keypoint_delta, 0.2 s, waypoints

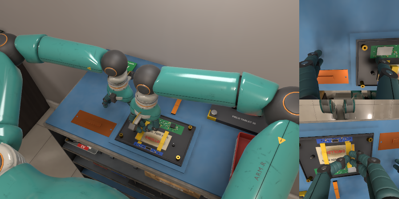R -42 638 381, -10 99 3, -90 -11 41, 0, tips 0 -6 144, 12 8 147, -12 8 147. L -113 666 468, -1 100 3, 87 3 -50, 126, tips 0 75 145, 12 -74 146, -12 -74 146. Base. Camera 700, -3 79 61, 100 4 0

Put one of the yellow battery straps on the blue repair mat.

R496499502512500496504500500t500510495i500490496m500490495 L504509498480507510496494500t500492503i500500500m500500500 B500500500
